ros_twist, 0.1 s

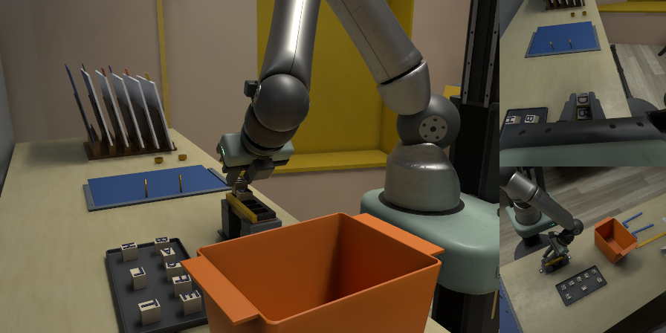R 420 -43 112, 0 -72 -69, -100 0 0, 23. Camera 703 679 360, -37 -88 -28, -92 39 -2

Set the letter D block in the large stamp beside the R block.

twist: {linear: {x: -0.003, y: -0.002, z: -0.039}, angular: {x: 0.00, y: 0.00, z: 0.00}}
gripper: {position: 0.015}
